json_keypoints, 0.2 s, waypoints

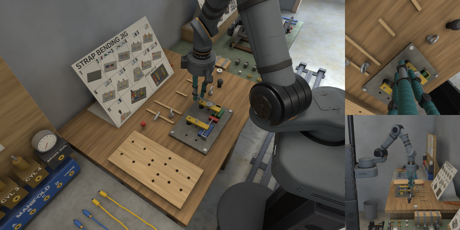R 449 -142 90, 0 -1 -100, -21 -98 1, 23. Base. Camera 298 487 741, 25 -58 -77, -93 -37 -2
{"arm": {"points": [448.7, -141.7, 210.5, 453.8, -121.2, 90.3, 444.6, -163.7, 90.6]}, "base": [0.0, 0.0, 0.000]}

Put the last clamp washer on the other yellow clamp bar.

{"arm": {"points": [432.8, -89.2, 219.0, 435.8, -72.1, 99.0, 428.5, -106.0, 99.0]}, "base": [0.0, -0.1, 0.000]}
